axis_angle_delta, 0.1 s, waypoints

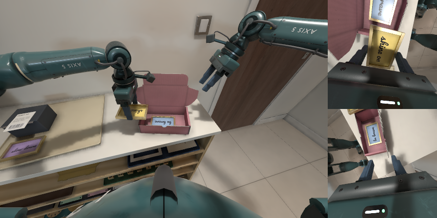R 510 -161 196, -1 45 -89, 100 -5 -4, 50. L 449 128 117, 2 1 -100, -100 5 -2, 79. Base. Head 0 43. Camera 112 0 432, 73 0 -68, 0 -100 0

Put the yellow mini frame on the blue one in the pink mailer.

right position: 0.0 0.0 0.0; rotation: -0.03 -0.33 0.94 0.5
left position: 0.9 -5.9 -0.6; rotation: 0.01 -0.13 0.99 1.5; gripper: 6.6
base: 0.0 0.1 0.0
head: 0.1 0.0
